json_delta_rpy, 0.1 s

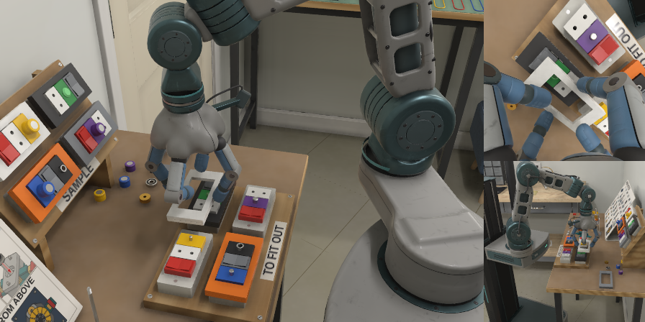R 427 66 936, -3 -5 -100, -29 96 -4, 48, tips 0 -33 129, 37 0 159, 0 34 127, -37 0 159. Base. Camera 37 584 1453, 41 -70 -58, -86 -51 0

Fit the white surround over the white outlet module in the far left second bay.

{"arm": {"position": {"x": -9.2, "y": 21.2, "z": -0.8}, "rotation": {"roll": -0.3, "pitch": 0.2, "yaw": -0.1}}}
